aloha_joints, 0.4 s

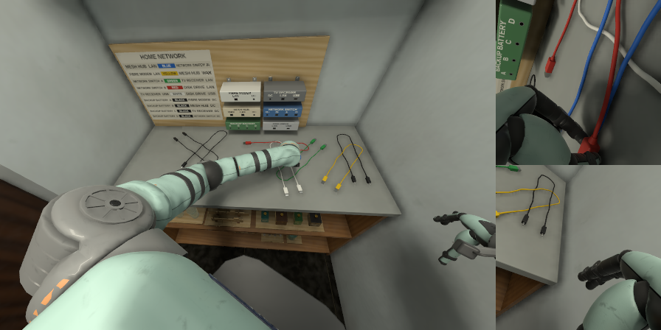R joints 23 33 -3 135 83 -142 86, 419 -250 195, 0 0 -100, 100 0 0, 81, tips 13 -10 103, 18 89 104, 3 90 105. L joints 48 26 -44 70 62 -140 130, 518 270 12, -35 28 -90, -62 -78 0, 3, tips 12 -28 104, 13 -50 105, 5 -37 55. Torso joints 280. Base. Head 32 46. Camera 106 43 604, 52 37 -77, 53 -84 -5
[0.838, 0.448, -0.777, 1.214, 1.085, -2.439, 2.264, 0.03, 0.012, -0.028, 0.104, 0.013, -0.050, 0.105, 0.005, -0.037, 0.055, 0.409, 0.570, -0.045, 2.360, 1.452, -2.473, 1.495, 1.00, 0.013, -0.010, 0.103, 0.018, 0.089, 0.104, 0.003, 0.090, 0.105, 0.280, 0.000, 0.000, 0.000, 0.567, 0.805]

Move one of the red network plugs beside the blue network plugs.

[0.858, 0.453, -0.830, 1.171, 1.078, -2.361, 2.242, 0.00, 0.014, -0.038, 0.101, 0.015, -0.041, 0.102, 0.005, -0.037, 0.053, 0.416, 0.565, -0.048, 2.346, 1.444, -2.468, 1.486, 1.00, 0.013, -0.010, 0.103, 0.018, 0.089, 0.104, 0.003, 0.090, 0.105, 0.280, 0.000, 0.000, 0.000, 0.566, 0.805]
